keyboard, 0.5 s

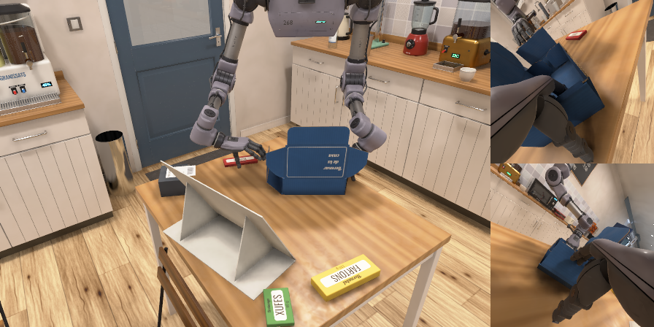R -4 700 1205, 45 89 -3, 89 -45 -5, 95, tips 15 -8 124, 26 102 126, 5 102 126, -16 103 122, -39 98 105. L 346 793 1194, -1 100 0, 100 1 -6, 96, tips 15 12 123, 25 -99 126, 5 -105 125, -16 -106 122, -40 -102 103. Base. Camera 810, -2 51 86, 100 4 0

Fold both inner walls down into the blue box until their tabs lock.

R> d48 r17 s3 j1 x1 L> index 0 -3 -1 middle 0 -1 1
